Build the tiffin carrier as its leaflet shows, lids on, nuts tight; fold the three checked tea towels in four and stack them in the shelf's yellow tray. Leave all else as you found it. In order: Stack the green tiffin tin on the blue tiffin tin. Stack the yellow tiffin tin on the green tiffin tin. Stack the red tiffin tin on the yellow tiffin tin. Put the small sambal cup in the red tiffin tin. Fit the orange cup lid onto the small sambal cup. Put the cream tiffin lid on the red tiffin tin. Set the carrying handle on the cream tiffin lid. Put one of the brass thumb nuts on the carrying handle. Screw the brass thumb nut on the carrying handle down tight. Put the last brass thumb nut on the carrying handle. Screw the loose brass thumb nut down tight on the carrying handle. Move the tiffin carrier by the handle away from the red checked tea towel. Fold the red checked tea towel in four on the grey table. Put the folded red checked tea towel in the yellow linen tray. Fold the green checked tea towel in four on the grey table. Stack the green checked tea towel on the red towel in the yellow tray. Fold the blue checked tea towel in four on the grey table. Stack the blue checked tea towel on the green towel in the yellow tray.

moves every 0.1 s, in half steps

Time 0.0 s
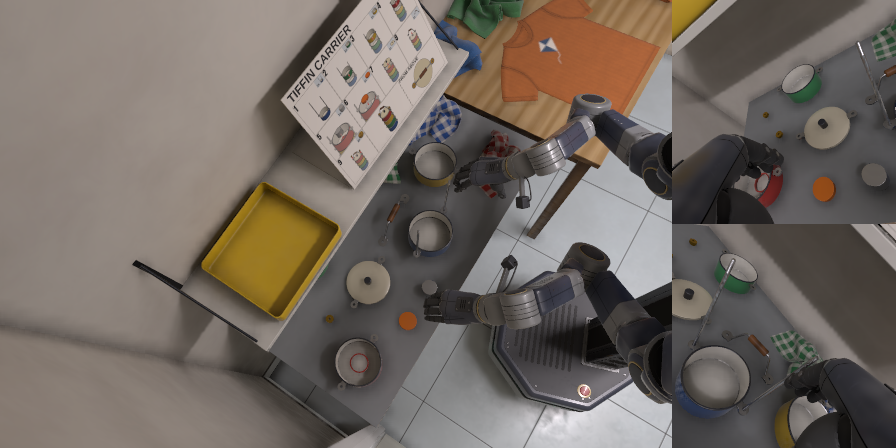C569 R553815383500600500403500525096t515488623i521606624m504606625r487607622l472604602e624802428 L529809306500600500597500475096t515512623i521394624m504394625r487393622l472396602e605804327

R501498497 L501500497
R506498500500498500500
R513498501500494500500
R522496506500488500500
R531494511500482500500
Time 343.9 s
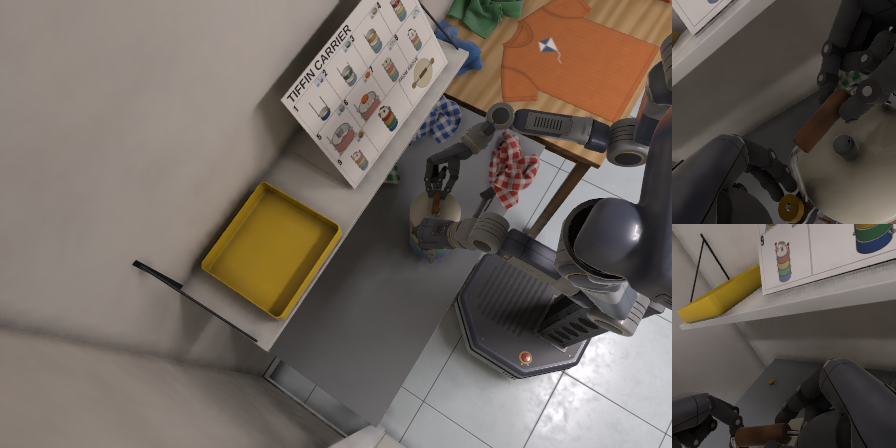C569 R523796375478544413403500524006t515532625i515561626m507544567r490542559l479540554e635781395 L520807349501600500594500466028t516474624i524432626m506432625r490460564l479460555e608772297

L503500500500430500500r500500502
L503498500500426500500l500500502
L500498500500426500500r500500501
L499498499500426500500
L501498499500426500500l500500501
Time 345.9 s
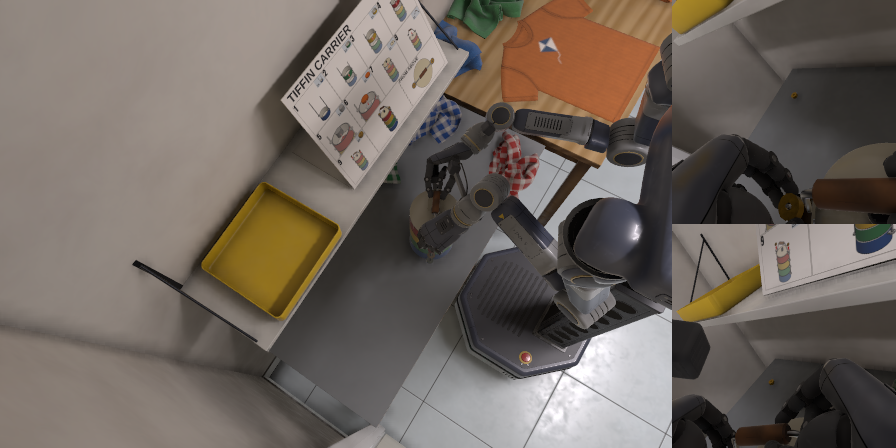C569 R523796376478544413403500524006t515532625i515561626m507544567r490542559l479540554e635781395 L520807349500600500593500536016t516469624i524437625m506440625r490460561l479461555e594778302

L503498500501548501500r500500497l500500498
L503498500501548501500t500488497i499508498l500500498e554482494
L503498500500548500500t500486496i499509498m500506498r500499497l500499498
L503498500500548500500t500485495i499509497
L503498500501550501500r500499498l500499499
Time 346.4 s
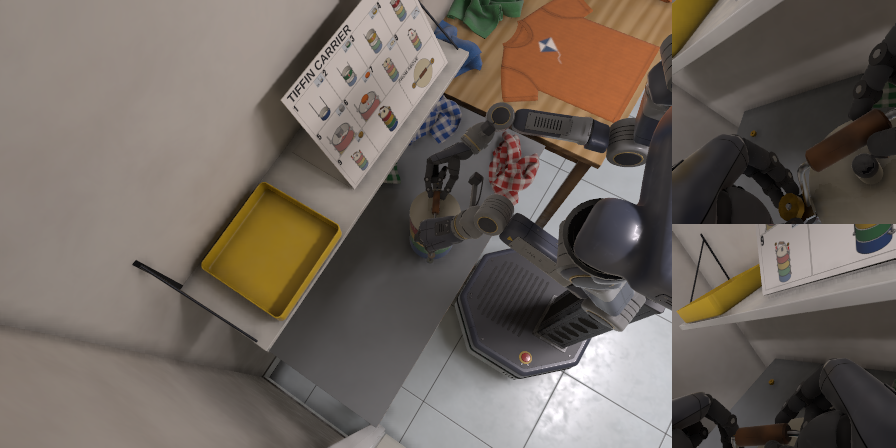C569 R523796376478544413403500524006t515532625i515561626m507544567r490542559l479540554e635781395 L520807349501600500600499496016t516469624i524438626m507440625r490459558l479460552e606774300

L503498500501550501500i498509497r500499498l500499499
L503498500500548500500m499507497
L503498500500546500500
L501498499500528500500r500498499l500499499
L501498499500510503500
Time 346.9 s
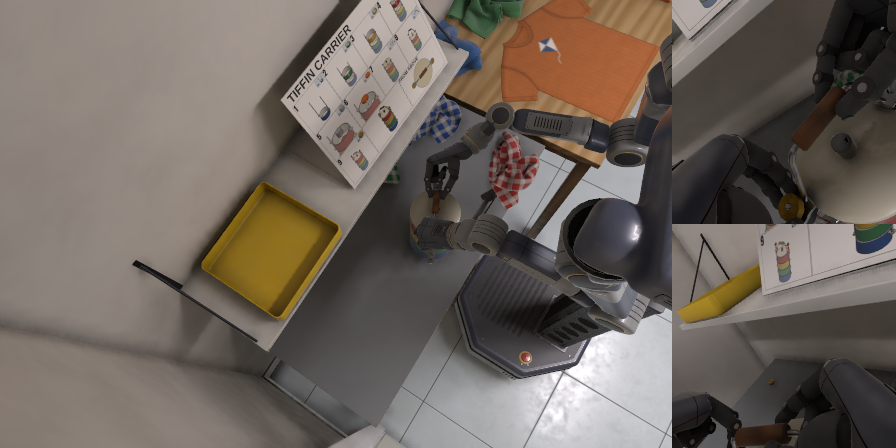C569 R523796376478544413403500524006t515532625i515561626m507544567r490542559l479540554e635781395 L520807349500600500590500456015t515469624i523438625m506440625r490458556l478458551e608773298

hold
L503498500500500500500
hold
hold
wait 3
L506498500
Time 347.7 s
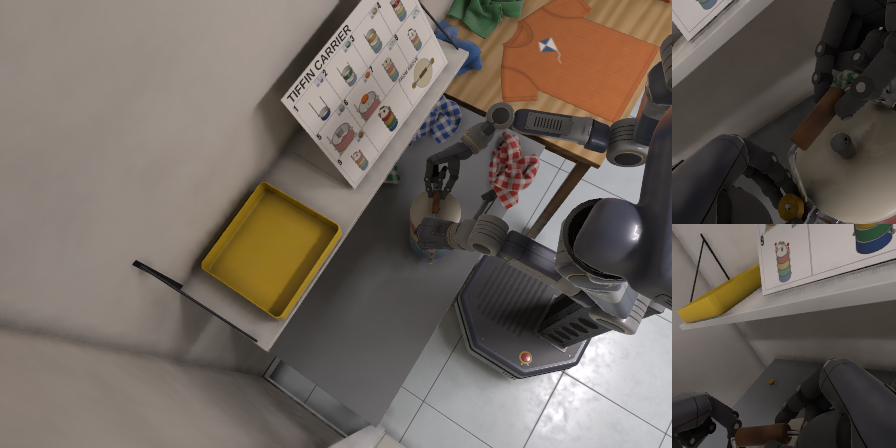C569 R523796376478544413403500524006t515532625i515561626m507544567r490542559l479540554e635781395 L520807349500600500590500456015t515469624i523438625m506440625r490457556l478458550e608772298

Lt499485495m500506497
hold
L503498500
hold
L503496500t500493498i500505499m500503499
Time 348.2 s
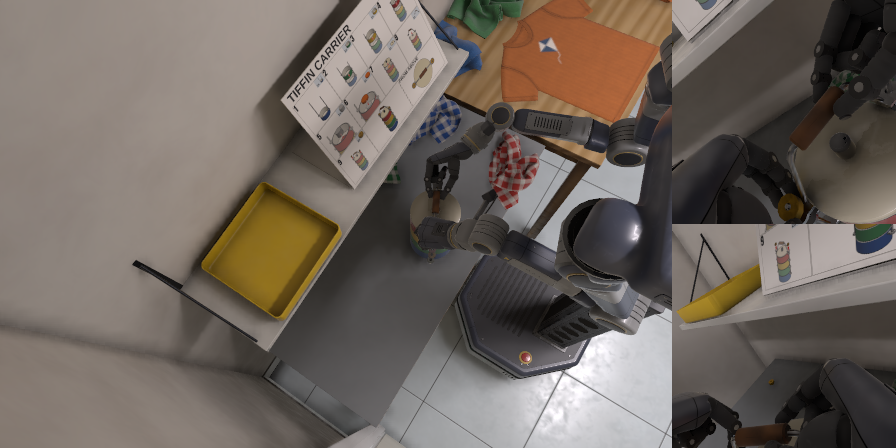C569 R523796376478544413403500524005t515532625i515561626m507544567r490542559l479540554e635781395 L520807349500600500590500456015t514469624i523438625m506440625r490457556l478458550e609772298

Lt501500500i500499500m500501500
L503496500500484500500t500502500i500498500m500499500
L503496500499454499500t500502500i500497500m500497500
L503498500500432500500t500503500i500496500m500497500
L503500500500426500500i500497500m500498499
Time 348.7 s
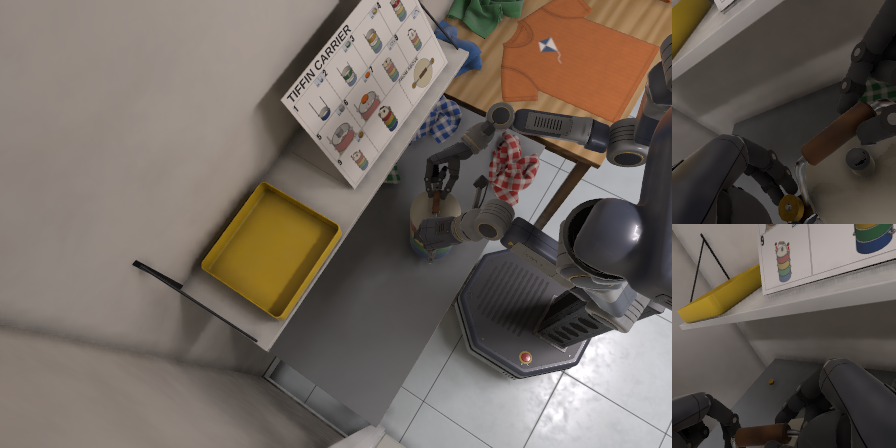C569 R523796376478544413403500524005t515532625i515561626m507544567r490542559l479540554e635781395 L520807350500600500599500485022t514472624i524434626m506436625r490457556l478458550e607773299

L503500500500424500500t500501500
L500498500500424500500
L499498499500426500500m500499500
L500500497500426500500t501500500m500498501r500501502l500501501
L502500496500442500500m500497501r500502506l500501504
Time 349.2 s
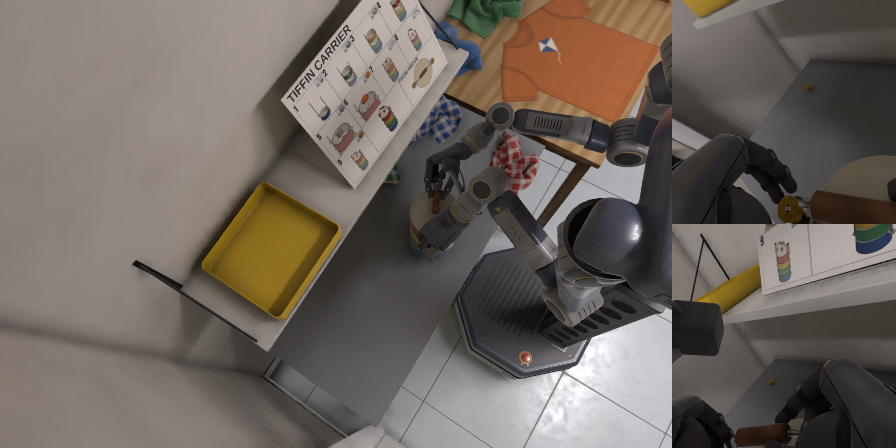C569 R523796376478544413403500524006t515532625i515561626m507544567r490542559l479540554e635781395 L520807350499600500582501557025t514473624i524433625m506434625r490457557l478458551e588780304

L503498497500472500500t501501501r500502505l501502507
Lr500502507l501502506
Lt500501500l500500503
L501500499t500494500i500505500m500505500r500500504l500501503
hold
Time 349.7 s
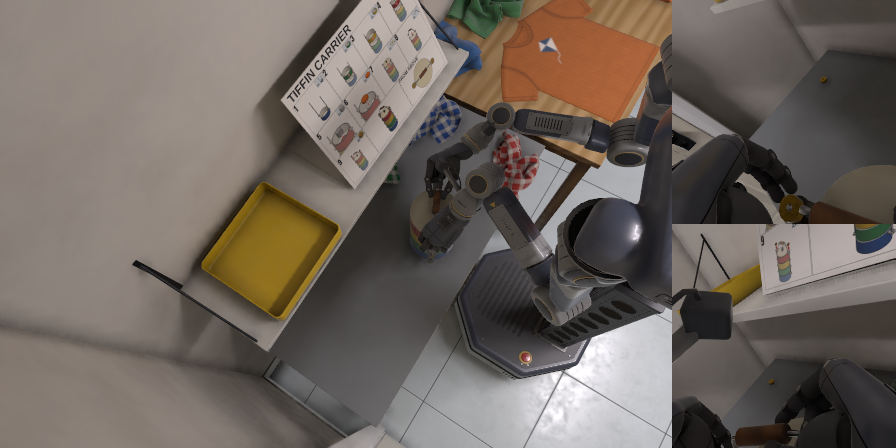C569 R523796375478544413403500524006t515532625i515561626m507544567r490542559l479540554e635781395 L520806350499600500578500563022t515472625i524435626m506434626r490460565l478461558e583780304

Li500506500m500506500l501501502
Lt500501500i500506500m500506500
Lt501495498i500503499m500502499
Lt501488496i499504498m500504497r500500498l500499498
Lt502482495i499505498m500504497r500500497l501500497
Li499506498m500505498
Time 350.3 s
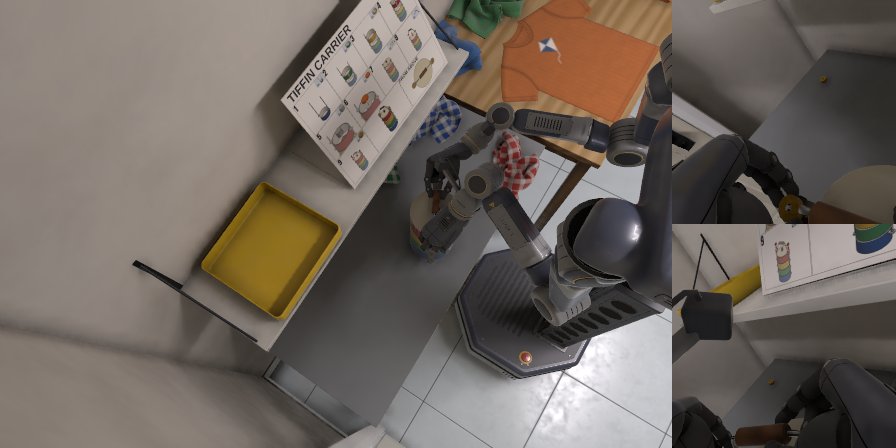C569 R523796376478544413403500524006t515532625i515561626m507544567r490542559l479540554e635781395 L520807350500600500578500563016t515469624i524438625m506438625r490459564l479461558e583780304

L503498500500510500500t501486496i499507498r500500497l501500497
L503500500501530499500t501489497i498506498m500504498r499500497
L501500499501546499500m500505498l500500498
L503498497500550500500i498507498r500500497l500500498
L504498499499550501500t501487496i499508498m500506498l500500498
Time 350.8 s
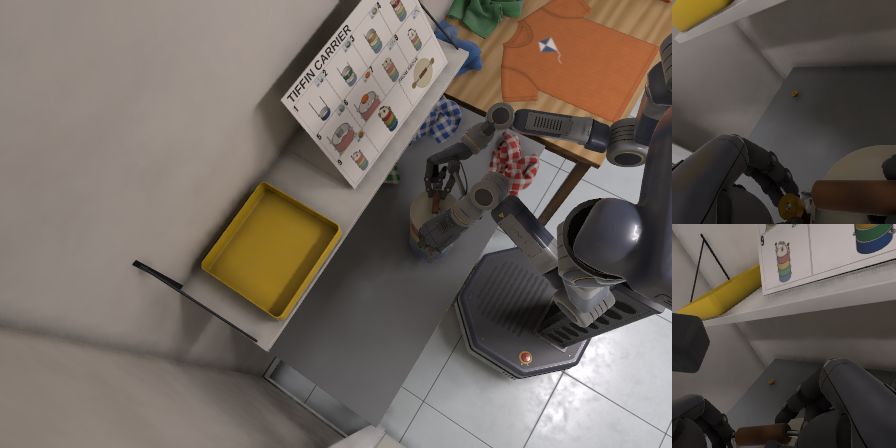C569 R523796375478544413403500524006t515532625i515561626m507544567r490542559l479540554e635781395 L520807350501600500593499537016t516468624i524437626m506438625r490460560l479461554e595778303

L503500500500550503500t500485495i499509497m500507497r500499497l500499498
L503500500501550501500i499510497l500499498
L503498500500550500500
L501498499500550500500t501486496i498508498m500506498r500499498l500499499
L503498500501550501500t501485495i498509497m500507497l500499499
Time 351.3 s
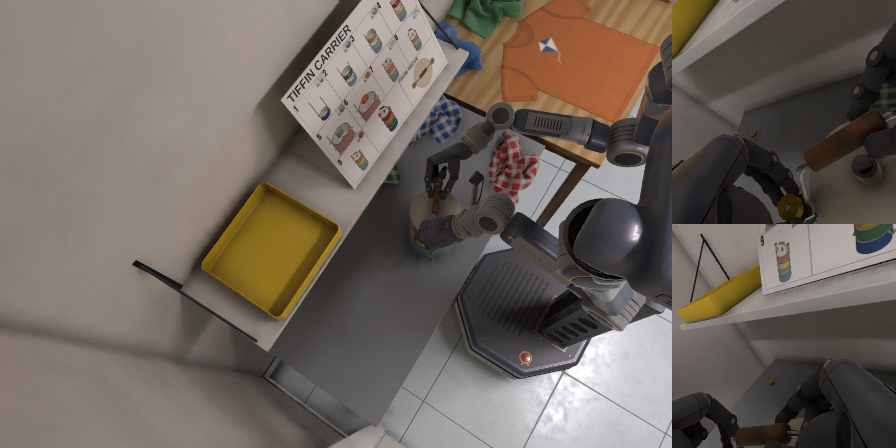C569 R523796376478544413403500524006t515532625i515561626m507544567r490542559l479540554e635781395 L520807350501600500600499491015t515468624i524437625m506438625r490459557l478459552e607773300

L503498500501548501500t501490497i498507498m500504498r500499499
L503498500500548500500r499498499l500499499
L501498499500538500500t500495499i499503499m500502499r500499500
L500498500501520501500t500499500i501500500m500501500r500501500l500500501
Lt500501500i500498500m500499500l500501501
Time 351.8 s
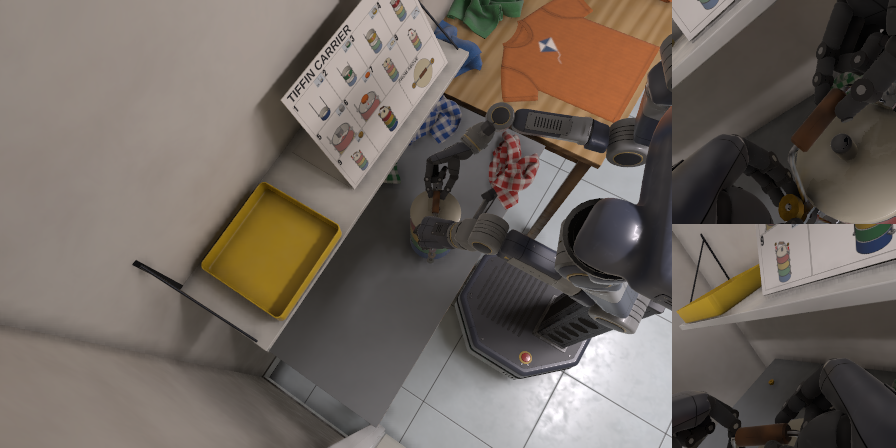C569 R523796376478544413403500524005t515532625i515561626m507544567r490542559l479540554e635781395 L520807350500600501590500456017t515469624i524437626m506438625r490457556l478458551e608772298

Lt500502500i500497500m500497500
Lt500503500i500496500m500496500
Li500496500m500496500
Lm500498500r500500501l501500501
Lt500501500i500499500m500499500r500501502l500500503
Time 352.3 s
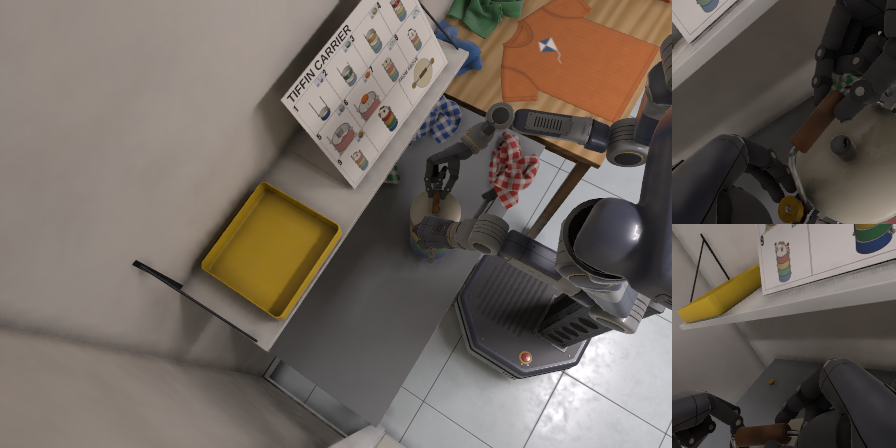C569 R523796376478544413403500524006t515532625i515561626m507544567r490542559l479540554e635781395 L520806350500600501590501456026t515473625i524432626m506433625r490459556l478459552e608772298

Lt500501500r500501505l501501503
Ll501503504
L504500499499482499500t500501500l501502503
L504500499499452499500r500500505l501501503
L503500500500432500500m500499500
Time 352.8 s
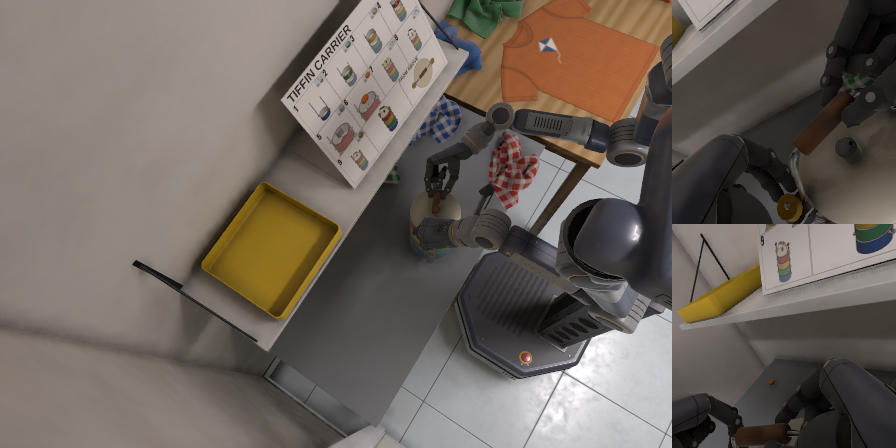C569 R523796375478544413403500524006t515532625i515561626m507544567r490542559l479540554e635781395 L520807350501600500596499472027t515474624i524432626m506433625r490460562l479461557e608773299

L500500500499426501500l500500502
L500498500499426501500r500500502
L501498499500426500500l500500501
L501498499500426500500
L501500499500424500500
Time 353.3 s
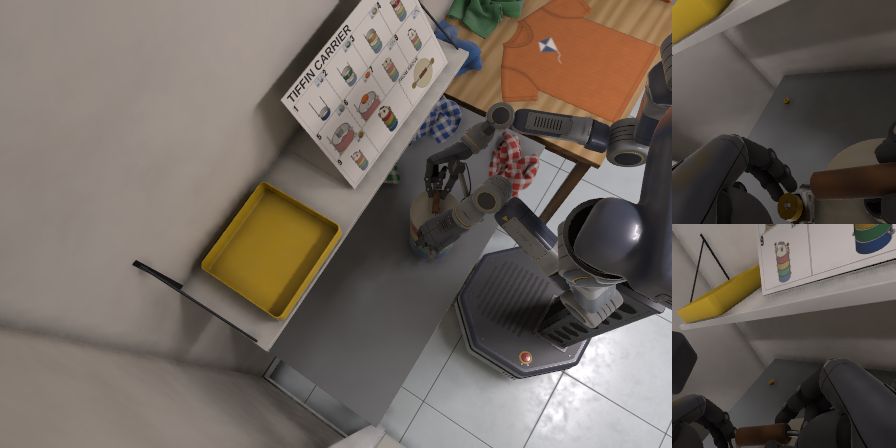C569 R523796376478544413403500524006t515532625i515561626m507544567r490542559l479540554e635781395 L520807350500600500592500540027t515474624i524432626m506432625r490460566l479461559e594778303

L500500497500442500500
L500498497501472499500
hold
hold
Lt500495500i500506500m500508500
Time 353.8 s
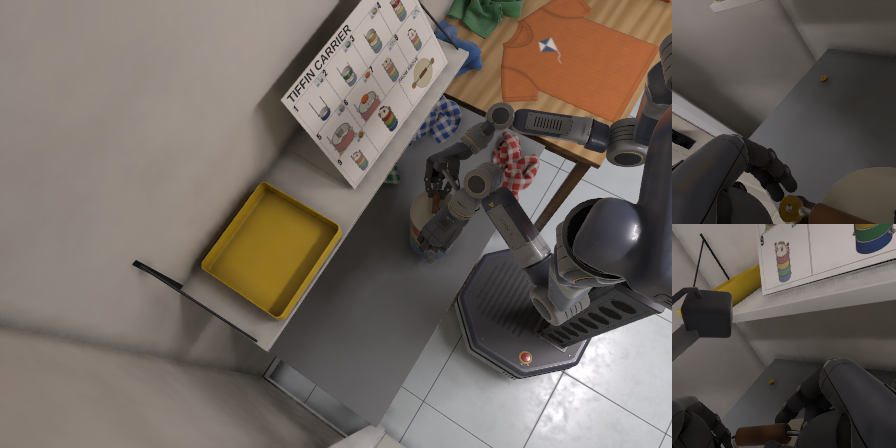C569 R523796376478544413403500524006t515532625i515561626m507544567r490542559l479540554e635781395 L520806350500600500577500563027t515474624i524432626m506432625r490460566l479461559e582780304

L503500500m500510500
Lt500495500i500506500m500505500
Lt500495500i500501500m500501500
Lt501496499i499503499m500502499
Lt501490497i499506498m500506498r500500498l500499499
Lt502484494i498510497m499509496r500500497l501500497
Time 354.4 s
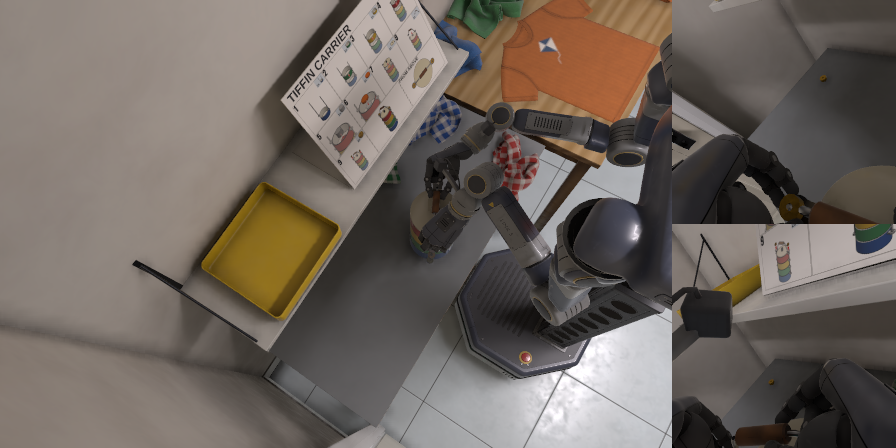C569 R523796376478544413403500524006t515532625i515561626m507544567r490542559l479540554e635781395 L520807350500600500578500563017t515469625i524437626m506439625r490460566l479461559e582780304

Lt502486495i499508497m499507497l501499497
L503500500500512500500i499509497m500507497r500500497
L503500500500532500500t502486496r500500497l501499498
L503498500500544500500t501489497i499507498m500506498l500500498
L503498500500550500500t501487496i498508498r500500497l500500498e579480499
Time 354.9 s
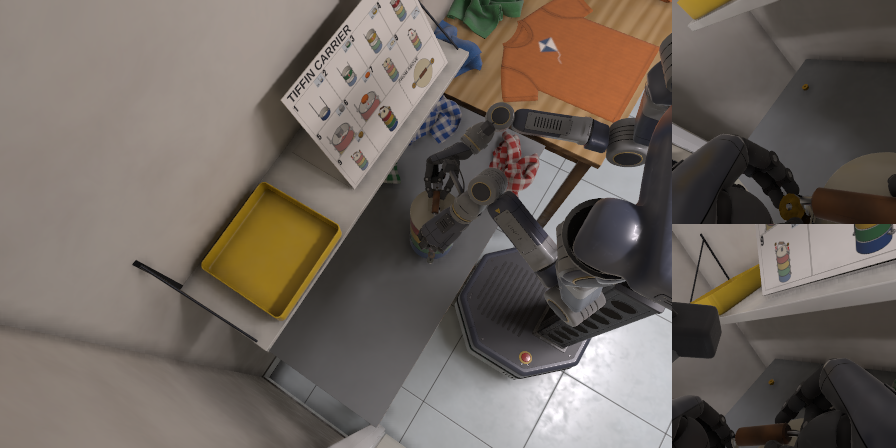C569 R523796376478544413403500524005t515532625i515561626m507544567r490542559l479540554e635781395 L520807350501600500588499547015t515468624i525437625m507440625r491460561l479460555e591779304

L503498500500552503500t501485496i498509498m499507498l500500498
L503498500500550503500t501484495i498510497m500508497r500500497l500499498
L503500500501550501500l500499498
L501500499501550501500r499499498
L503498500500550500500l500499499
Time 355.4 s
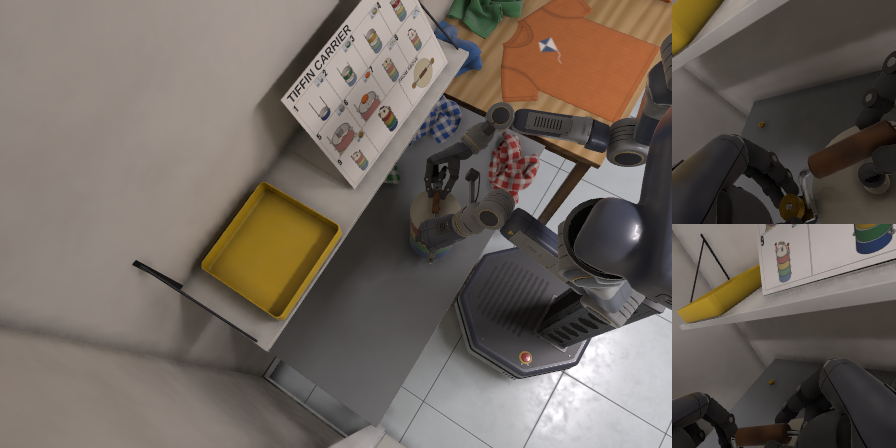C569 R523796376478544413403500524005t515532625i515561626m507544567r490542559l479540554e635781395 L520807350500600500600500506015t515468624i524437626m507440625r491460558l479459552e607773302

Rt499506498 L503498500500550500500
L503500500500550500500r500499499l500499499
L504500502500550500500
L503498500501540501500
L503498500t502484495r500498499
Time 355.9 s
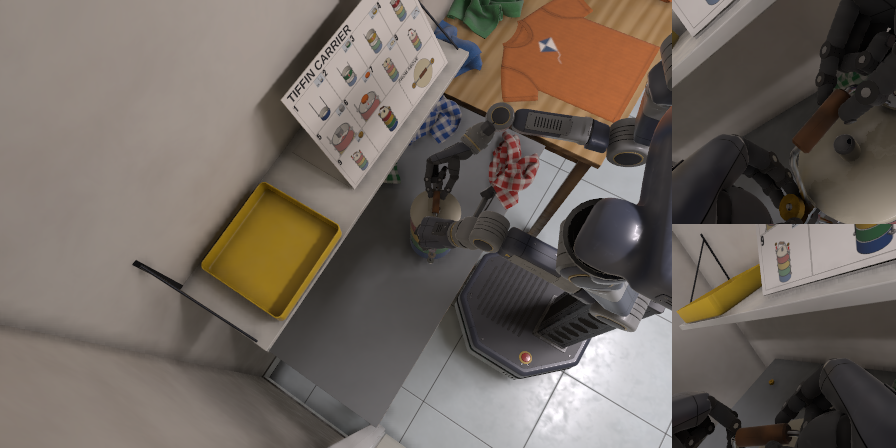C569 R523796375478544413403500524006t515532624i515561626m507544567r490542559l479540554e635781395 L520807349500600500591500458015t515468624i524437625m507440625r490459556l478458551e609772299

Rt500507499 L504500502500504500500
Ri501493498m500500499
hold
Ri501492498r500500499l500501499 Lt501492498i499505499m500504498
Lt501500500i500500501m500501500
Rt501508498m500500499 Lt500501500i500498500m500498500
Lt500502500i500497500m500497500
Rm500500499r500501499 L503500500t500503500i500496499m500496500
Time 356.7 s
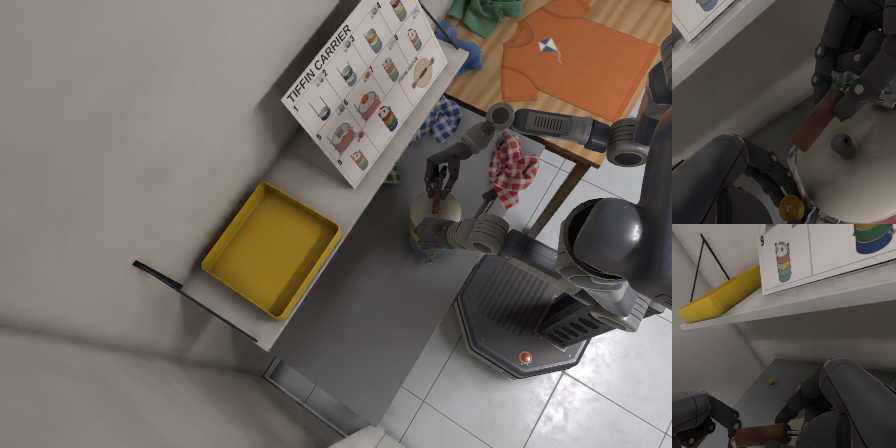C569 R523796376478544413403500524005t515532625i515561626m507544566r490542558l478541553e635781395 L520807350500600500590500456018t515470624i524436626m507438626r490457556l478458551e609772299

Ri501491497m500500499l500500499 Lt500504500i500496500m500494500r500501502l500501501
Rt500509497r500501499 Li500498500m500494500r500504504l501503503
Rm500500499r500500499 Lm500497500r500501505l500501504
Rr500500499 Lr500501503l500501503
Lr500499505l500500506
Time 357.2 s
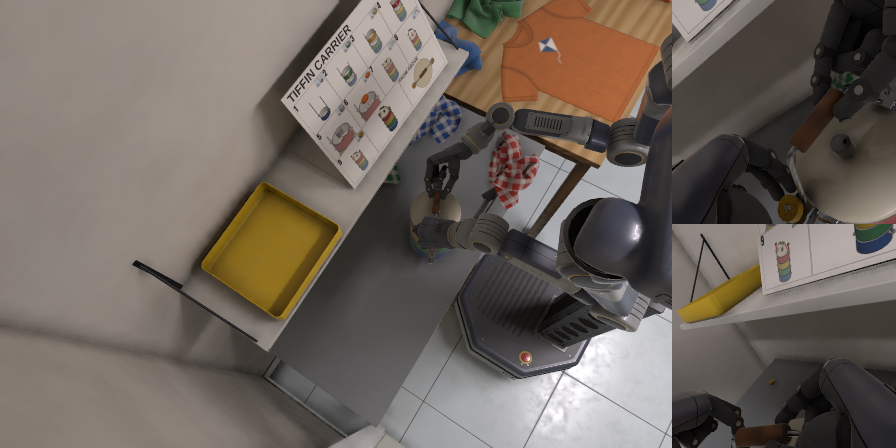C569 R523796376478544413403500524005t515532624i515561626m507544564r490543557l478541552e635781395 L520807350500600500590500456028t514474624i524432626m507431625r490459560l478460554e609772299

L501498499500484500500
L501498499500454500500
Rt501510497m500501499l500501499 L504500499500432500500r500500502
Rr500501499 L503500500500426500500
Ri502490497 L500498500500424500500
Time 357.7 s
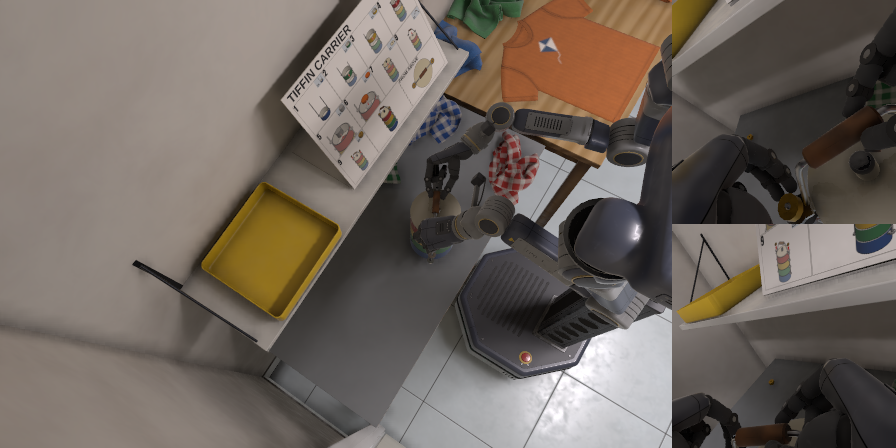C569 R523796376478544413403500524006t515533624i515561626m507545563r490543557l478542551e635781395 L521807350501600500600499499028t514474624i524432626m507432625r490459565l478460559e607773301

L500498500500424500500r500501501
L501498499500426500500
L501500499500426500500
L500500497500442500500
L502500496500472500500
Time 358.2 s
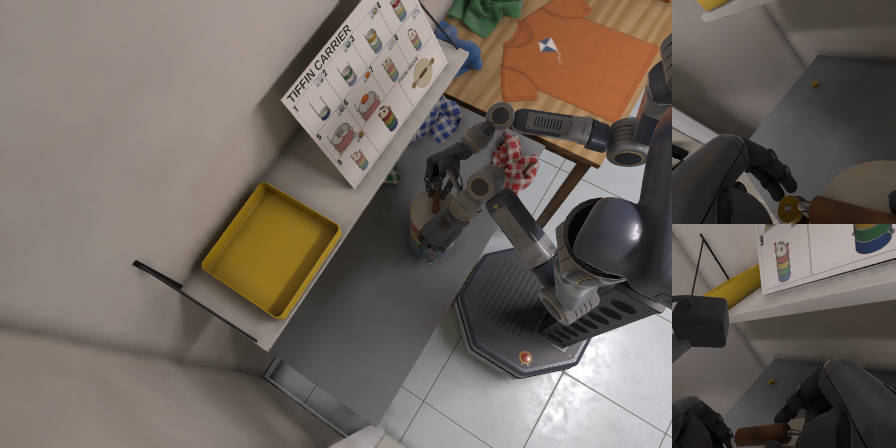C569 R523796376478544413403500524006t515533624i516561626m507545563r490543556l478542551e635781395 L520807350499600500580501561028t514474624i524432626m507432625r490460566l478460559e585780304

hold
hold
L503498500t501495500i500506500m500505500
hold
Li500507500m500506500
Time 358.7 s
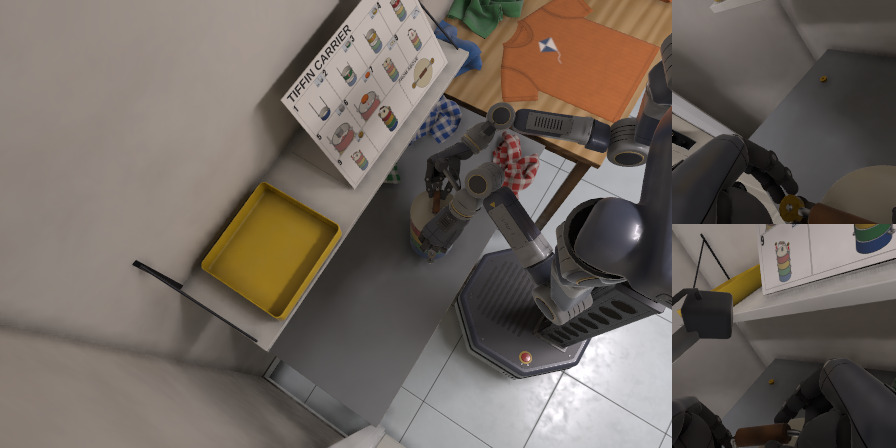C569 R523796375478544413403500524006t515533624i516561626m507545563r490543556l478542551e635781395 L520807350500600500578500563021t515471624i524436626m507435626r490460566l478460559e583780304

Lt500501500i500506500m500506500
Lt500497499i499503499m500501499
Lt501491497i499504498m499502498r500500498l501500499
Lt502484495i499505497m499504497r500500497l501500497
Lt502484495i499507497m499506497
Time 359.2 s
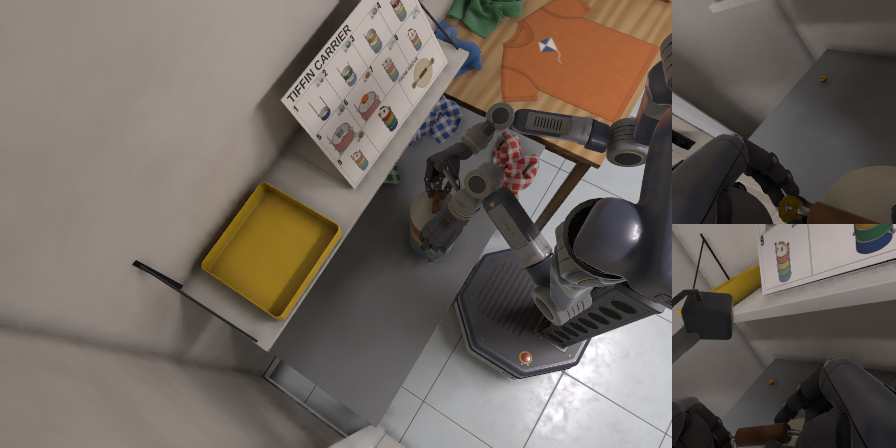C569 R523796376478544413403500524006t515533624i516561626m507545563r490543556l478542551e635781395 L520807350500600500578500563017t515470624i524438625m506438625r490460564l479460558e583780304

L501498499500510500500i498508498m500506498r500500497
L501498499500530500500r500500497l500500498
L501498499500546500500t501485496m500506498l500500498
L504498499500550500500i499509497r500500497l500499498
L503498497501550501500l500499498
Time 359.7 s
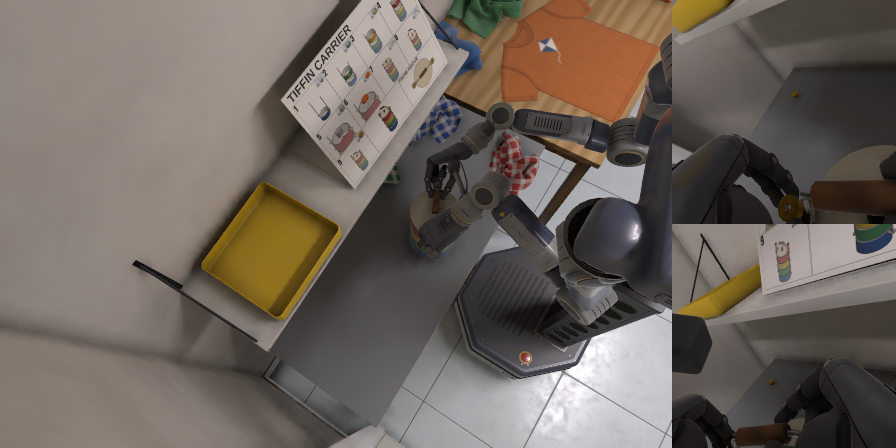C569 R523796375478544413403500524006t515533624i516561626m507545563r490543556l478542551e635781395 L520807350501600500593499537016t515469624i523438626m506438625r490460560l479460555e597777304

L501498499501550501500m500507497r500499497l500499498
L501498499499550501500l500499498
L501498499499550501500
L501498499501548501500r499499498l500499498
L503498500501548501500
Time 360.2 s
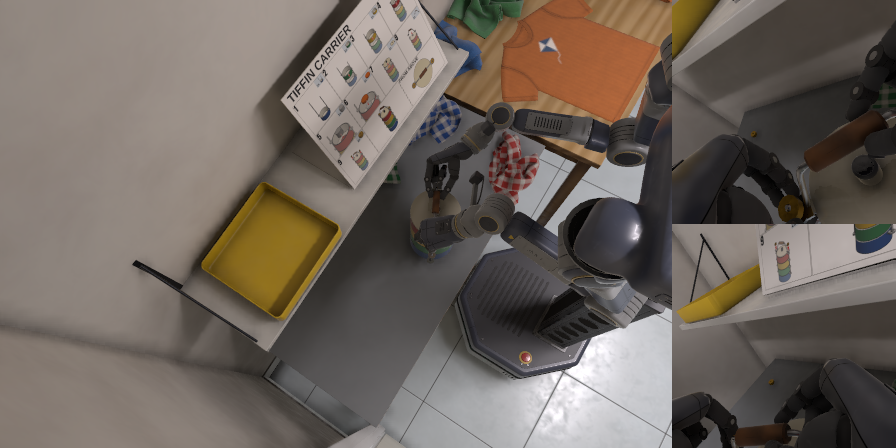C569 R523796376478544413403500524006t515533624i516561626m507545563r490543556l478542551e635781395 L520807350500600500600500491016t515469624i524439626m506438625r490459557l478458552e608773301

L503498500500550500500
Rt502510498i501490497 L503498500500550500500t500484495r500498499
L501498499500538500500t500492498i499504499m500503499r500499500
L503498500500518500500t501500500i500500501m500501500r500501500
Lt500502500i500498500m500499500
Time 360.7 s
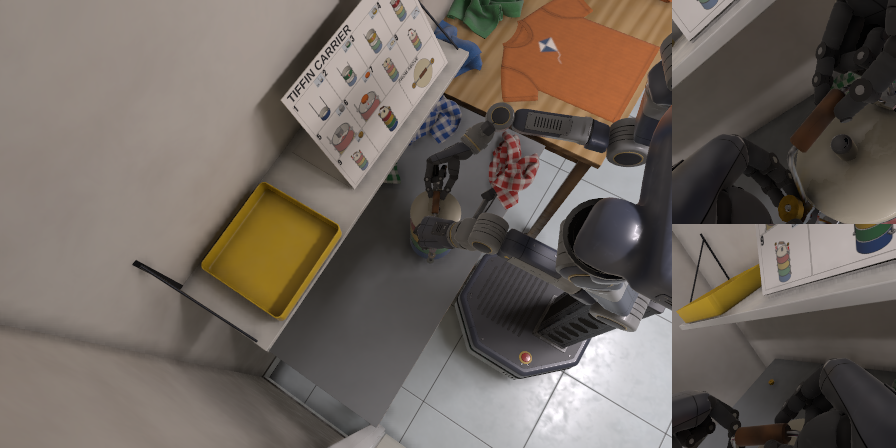C569 R523796376478544413403500524006t516533625i516561626m507545563r490543556l478542551e635781395 L520807350500600500590500457017t515470624i524438626m506438625r490458556l478458551e609772299

Lt500503500i500498500m500497500r500501500
L504500499500500500500t500503499i500496499m500496499
Lt500503500m500497500
Lt500501500i500496500m500498500r500500503l500501501
Lr500501504l501502505
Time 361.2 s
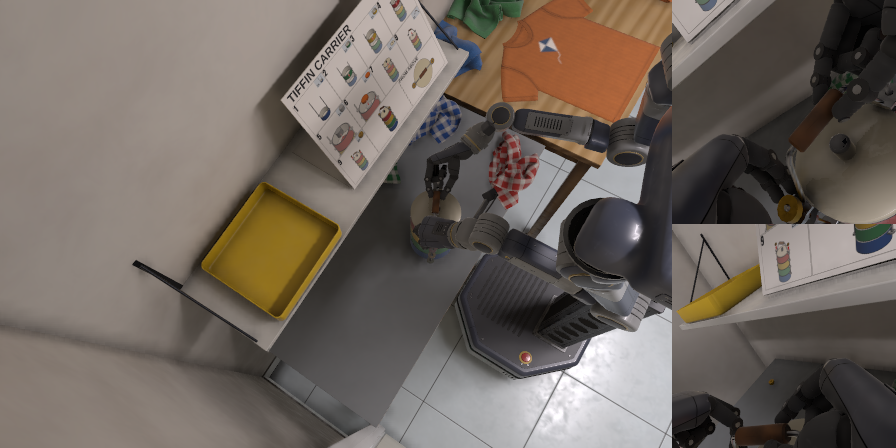C569 R523796376478544413403500524006t516533625i516561626m507545563r490543556l478542551e635781395 L520807350500600500590500456026t515474624i524434625m506434625r490459556l478458551e609772299

L501500499500484500500m500499500r500501507l500501504
L501500499500454500500l501502504
L503498500500432500500l500501504
L503498500500426500500t500501500r500500502e480514523
L500498500500424500500r500500502l500500502
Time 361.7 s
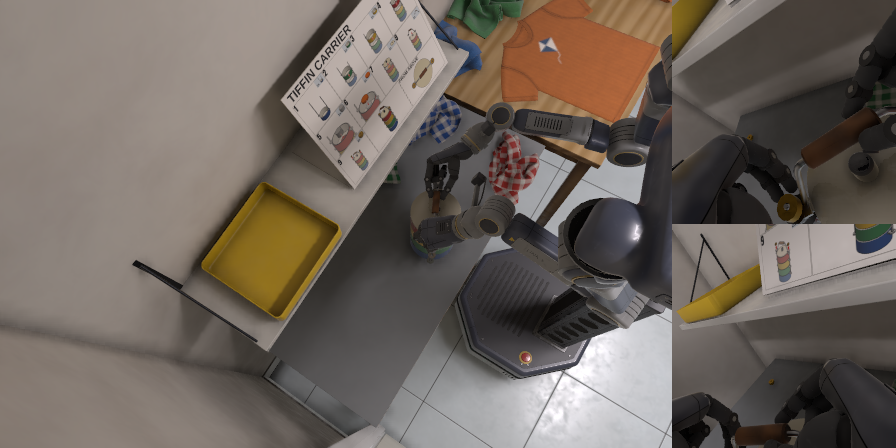C569 R523796376478544413403500524006t516533625i516561626m507545563r490543556l478542551e635781395 L521807350501600500600499499027t515474624i524432626m506433625r490460564l478461558e607773302

L499498499500424500500r500500502l501500502
L500500500500426500500
L501500499500426500500
L502498496500442500500
L502500496500472500500
